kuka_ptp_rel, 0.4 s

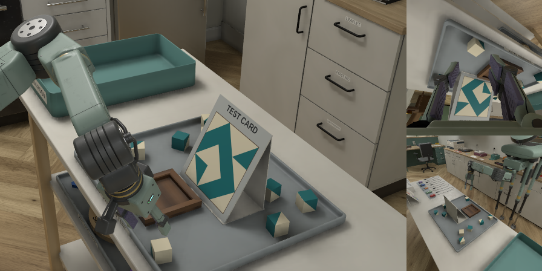R joints -25 111 83 120 89 103 53, 635 -191 139, 39 26 -89, -54 84 1, 52. Torso joints 618. Base. Camera 334 -933 828, 40 74 -53, 89 -46 4

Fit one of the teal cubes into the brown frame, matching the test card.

PTP_REL {A1 -10.47, A2 -4.95, A3 -3.42, A4 11.76, A5 11.94, A6 -8.11, A7 22.27}
